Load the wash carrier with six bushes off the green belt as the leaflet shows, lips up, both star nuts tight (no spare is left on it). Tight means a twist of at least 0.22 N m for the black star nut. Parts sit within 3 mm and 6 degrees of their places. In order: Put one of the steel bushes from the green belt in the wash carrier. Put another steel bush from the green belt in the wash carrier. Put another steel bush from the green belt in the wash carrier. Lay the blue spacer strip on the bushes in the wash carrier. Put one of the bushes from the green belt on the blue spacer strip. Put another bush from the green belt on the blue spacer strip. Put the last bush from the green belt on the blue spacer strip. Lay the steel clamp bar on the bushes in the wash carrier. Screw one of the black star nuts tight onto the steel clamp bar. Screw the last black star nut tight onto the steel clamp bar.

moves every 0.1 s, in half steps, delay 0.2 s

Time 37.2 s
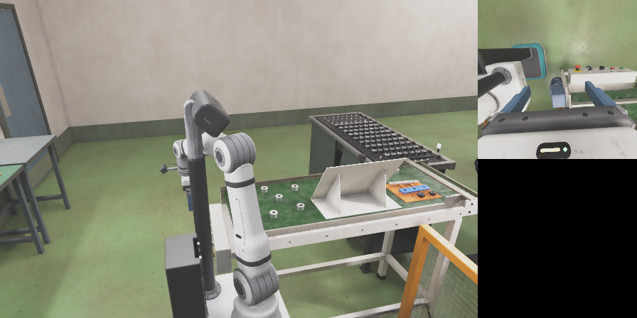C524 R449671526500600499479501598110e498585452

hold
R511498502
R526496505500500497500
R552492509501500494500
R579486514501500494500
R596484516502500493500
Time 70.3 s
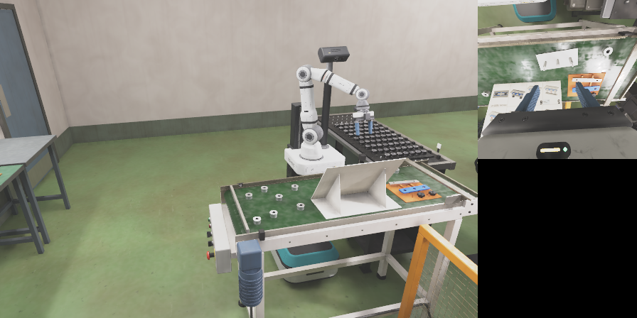C524 R685668697505596473597501523072e605584762

R578568508510496500500
R578568508510498500500
R578568508511498502500
R579568506511496502500
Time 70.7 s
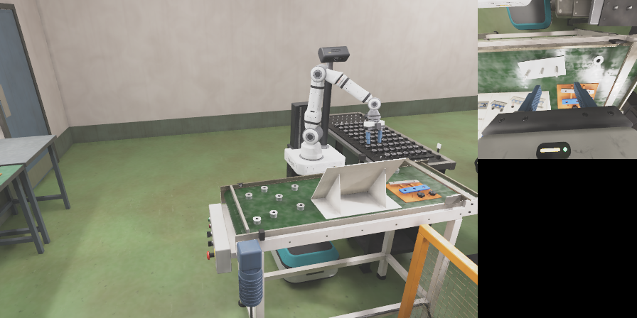C524 R702683698504598481597501525065e624583750

R579568506511496502500
R578568508511498502500
R576568506510498500500
R576566506510496500500
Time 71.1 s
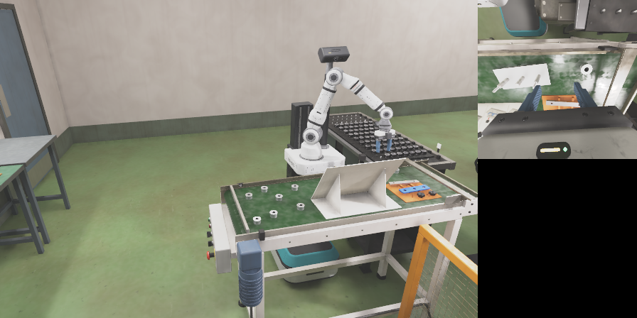C524 R719698700502599489596501527065e646587740

R574564506510496500500
R565556504508498501500
R552544504507498500500
R535530504504498499500
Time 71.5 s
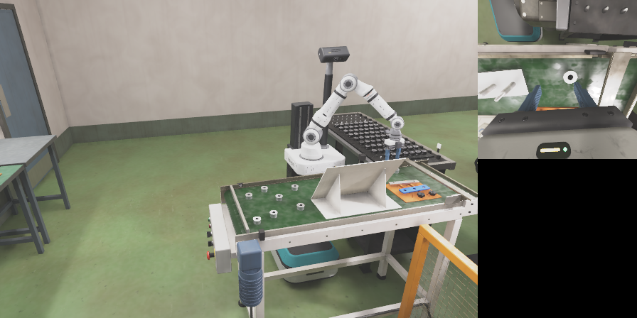C524 R735713701500600497596501529065e665595733

R520518503503500500500
R508508501
hold
hold
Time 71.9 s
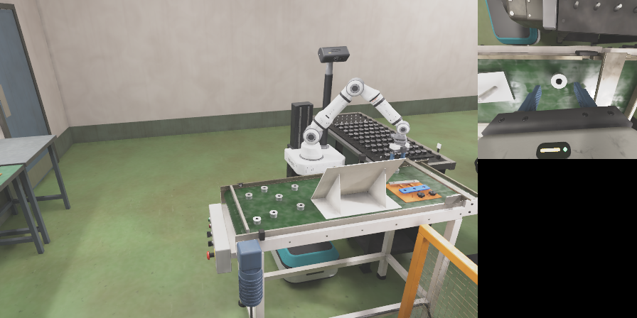C524 R742719702499600500595501530065e675602730

R500498500
hold
hold
R500498500
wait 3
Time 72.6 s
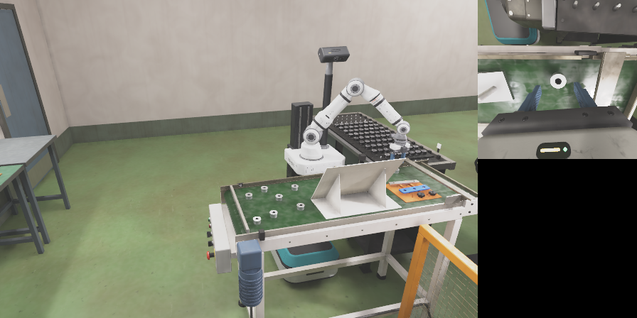C524 R742718702500600500595500530065e675602730

R502516499
R503532498502500499492
R502548496
R500554497
R502544499
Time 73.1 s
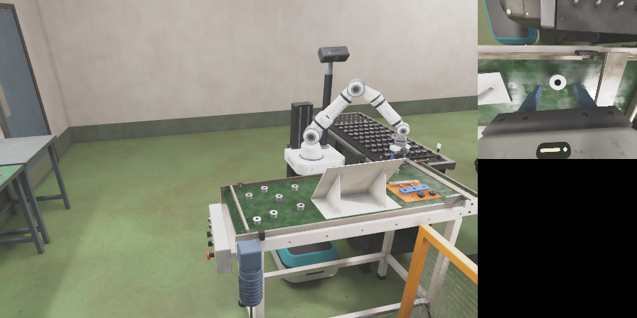C524 R743722702500600500595500530065e677603729

R503528500
R500512500
hold
hold
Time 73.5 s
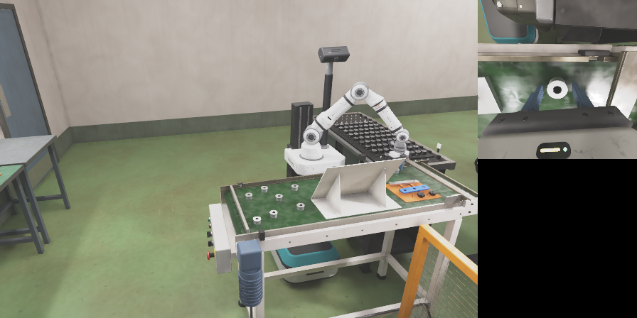C524 R743731701500600501595500530057e681607727

hold
R500500500500498500469
hold
hold
hold
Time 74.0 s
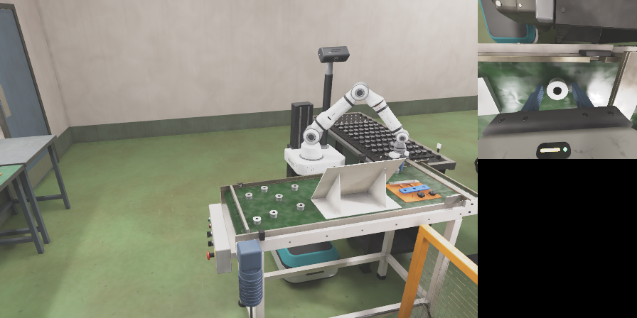C524 R743732701500600501595500530057e681608727

hold
hold
R498496501
R498482501
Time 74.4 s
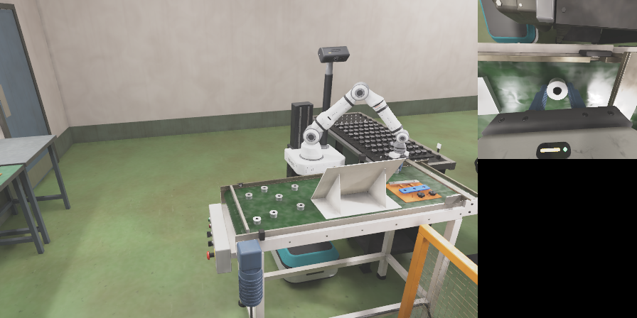C524 R743732701500600501595500531039e681608727

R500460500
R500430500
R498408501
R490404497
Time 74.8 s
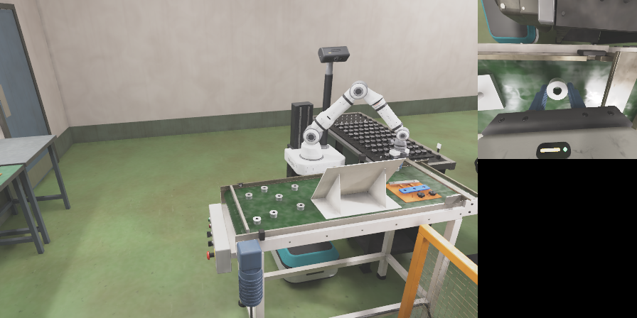C524 R743726701500600501595500531039e679606728

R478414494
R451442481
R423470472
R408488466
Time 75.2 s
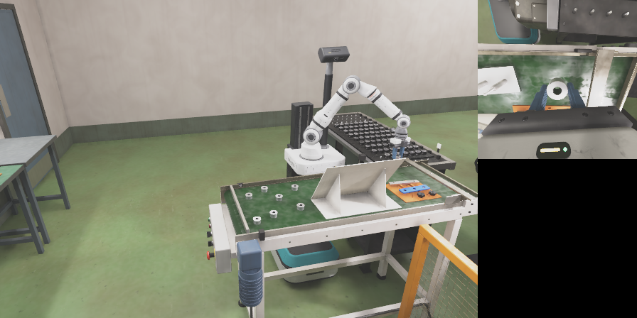C524 R739707700500600500595499531039e669598731

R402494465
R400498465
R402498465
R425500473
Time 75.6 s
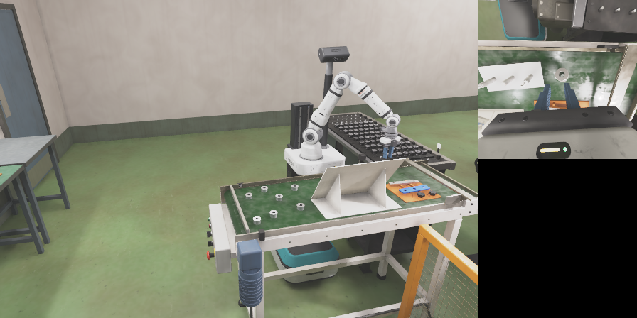C524 R719704693501600501595499531026e656591732

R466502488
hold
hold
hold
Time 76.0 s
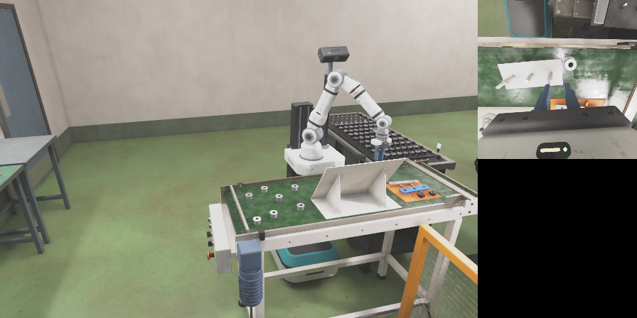C524 R707704689501600501595499531026e647588732

hold
R505506504506492505503
R509512506511486512507
R514516505515480517500
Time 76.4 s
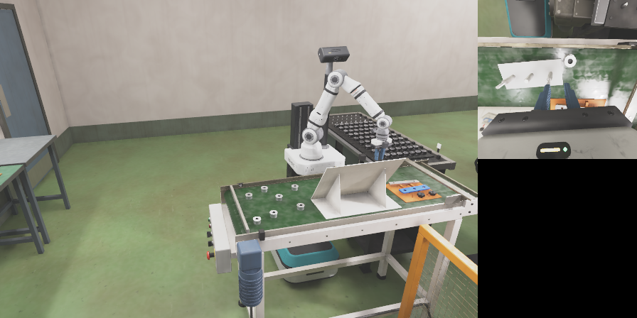C524 R707704689500600501595500531026e647589732

R513518508517478517504
R514518509519476519500
R514518509519476519504
R516518508519478519500
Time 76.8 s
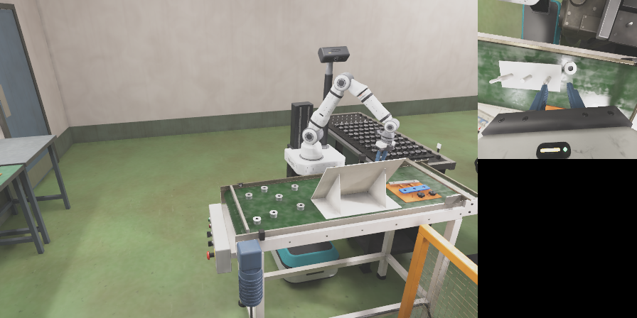C524 R709708690487598512589506546037e656593727

R514518509519478519504
R514518509519476519500
R514518509519476519500
R513518508519476519500
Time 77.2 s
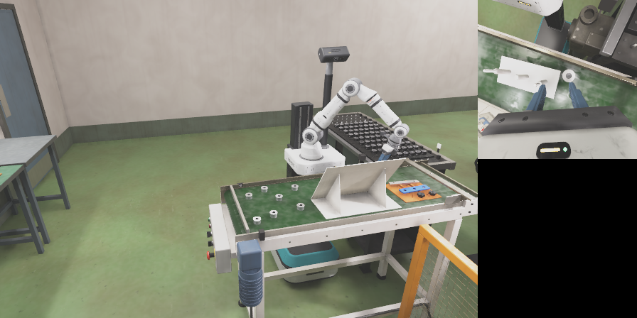C524 R713712692470593522578511562045e667600721

R513518508519476519500
R514518509519478519500
R514520509519478519500
R513520508519476519500
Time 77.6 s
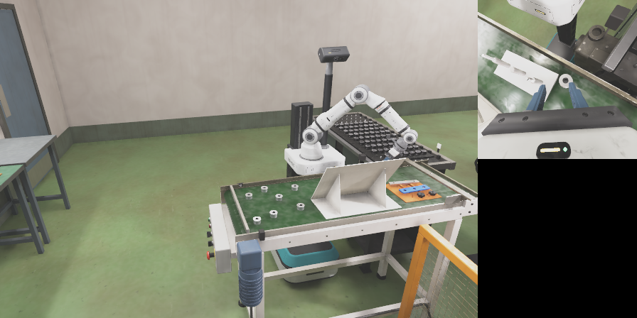C524 R716716694453584528564511576045e678609717

R513518508519476519500
R513516508519478519500
R513518508519478519500
R510518507519476519500
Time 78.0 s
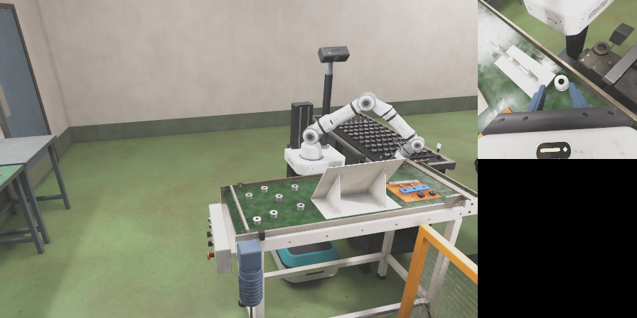C524 R719720696437572529548507588045e689621715

R504516509516478518500
R496516508510486510500
R490518507
R483518507
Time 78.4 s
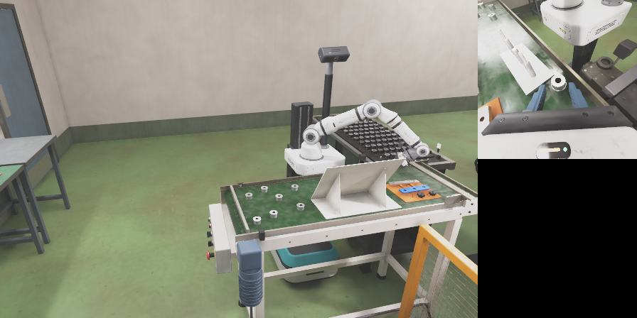C524 R721723697423559526532500595045e698632715

R479518508
R476518508500500500500
R478516507
R484512505
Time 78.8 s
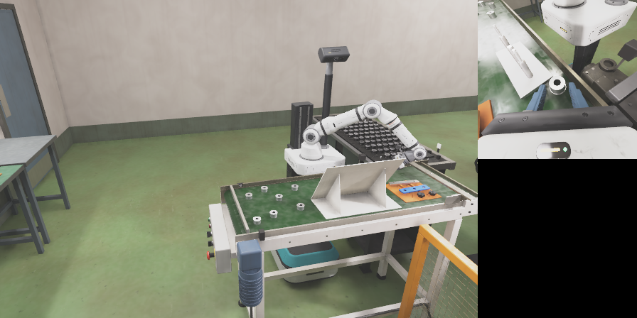C524 R717727699423558526532500595045e698633715

R488508504
hold
hold
R500500500
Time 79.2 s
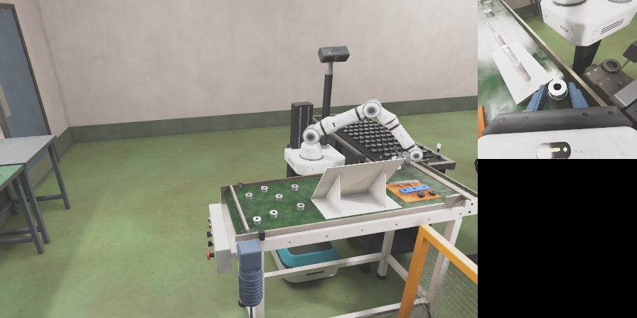C524 R713730700423558526531500595045e698632715

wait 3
R498500501498500501476
R498496501
R500484500
R500472497502498499500
R504474495507492490500
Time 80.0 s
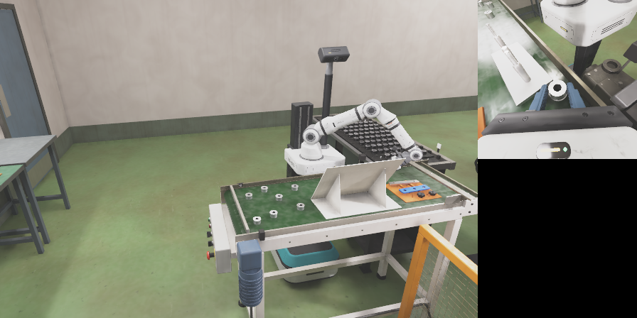C524 R713729700423558525531500595035e698631715

R506486491512484479500
R507494490513480473500
R507496490513480473500
R509498488514480472500
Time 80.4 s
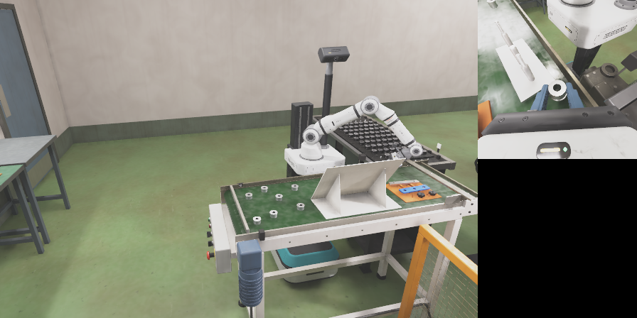C524 R714725699427565523523492597035e695626716

R508500487514480472500
R508500487514480472500
R507498490514480472500
R509498488513480471500
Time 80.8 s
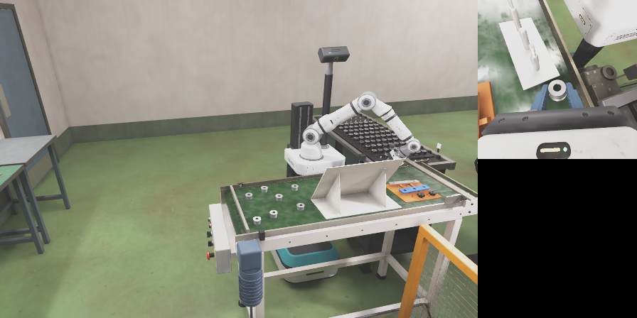C524 R716725696439577520505478597035e690620717

R508500487513480471500
R508500487514480472500
R508498487514480472500
R509498488514480472500
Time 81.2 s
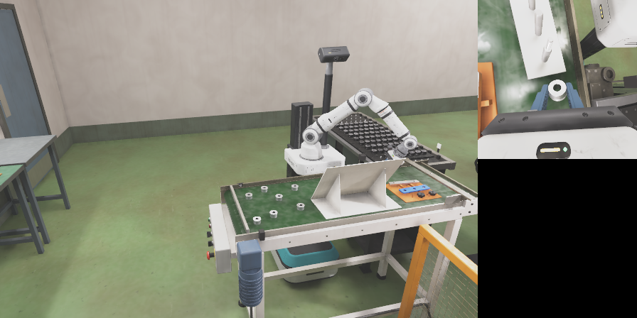C524 R718726693454586521484469594035e684614716

R507498490514480472500
R508500487514482472500
R508500487514482472500
R508498487513480471500
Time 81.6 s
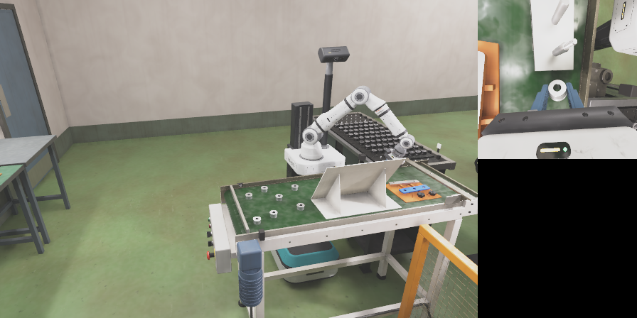C524 R720726691469592525463464586035e679611715

R509498488513480471500
R507498490514480472500
R509500488514480472500
R508500487514480472500
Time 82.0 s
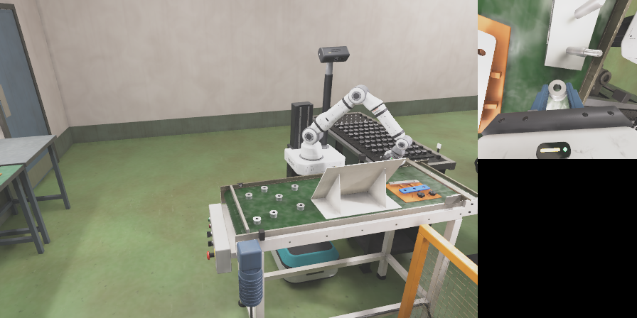C524 R721726688486594532444466575035e675609712

R506498488514480472500
R509498488514480472500
R509498488514480472500
R508498487514480472500
